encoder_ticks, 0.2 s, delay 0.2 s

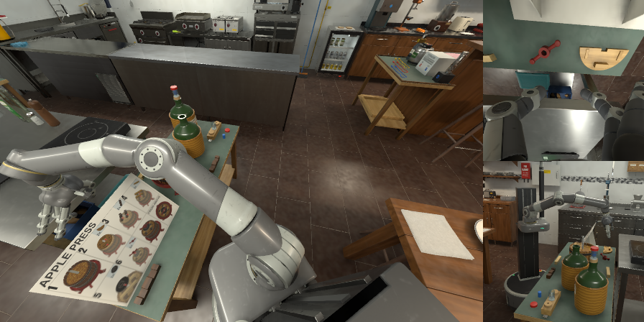R joints -27 61 52 55 -71 79 -96, 574 591 213, 15 19 -97, -79 61 0, 65, tips 0 -46 176, 30 125 157, 0 43 178, -30 124 157. Torso joints 688. Base. Camera 11 123 834, 59 -29 -75, -43 -90 0
1744,2743,2640,2676,1241,2949,959,65,0,-46,176,30,125,157,0,43,178,-30,124,157,688,0,0,2048

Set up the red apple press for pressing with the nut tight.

1647,2817,2613,2654,1212,2875,1070,66,0,-46,176,30,125,157,0,43,178,-30,125,157,687,0,0,2048
